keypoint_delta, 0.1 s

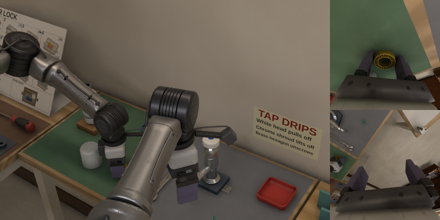R -16 696 697, 0 100 0, 29 0 -96, 94. L -199 990 1051, 0 100 -1, 8 -1 -100, 56. Base. Camera 1003, -4 60 80, 100 6 0

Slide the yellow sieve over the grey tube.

L500500500499500514501500486 B500500500
